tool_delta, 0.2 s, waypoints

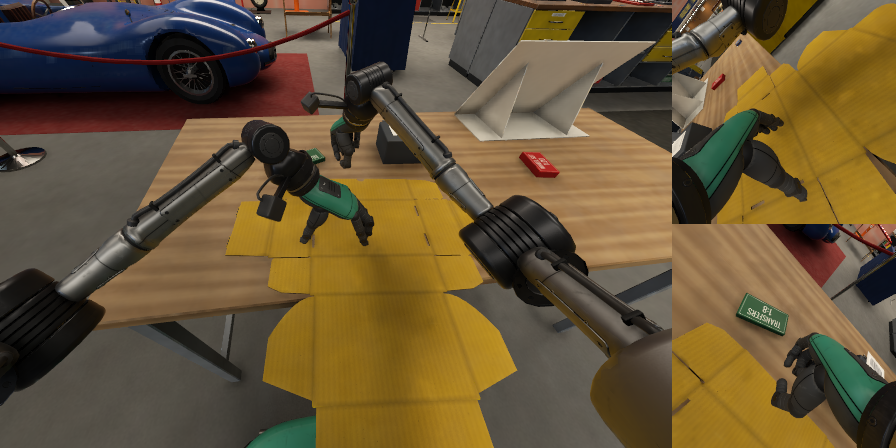R 27 364 513, 5 98 -17, -29 17 94, 10, tips 18 29 106, 18 64 107, 6 44 74, -10 40 66, -21 40 59. L 11 373 284, -2 100 0, -100 -2 -4, 96, tips 15 12 123, 21 -106 124, 4 -106 125, -13 -107 122, -28 -104 102. Base. Head -9 35. Camera 1192, 3 76 65, 100 -4 0

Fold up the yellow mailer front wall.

R499505522500500500501t501500500i500501500m500500499r500500500l500500499 L500500515 B500500500
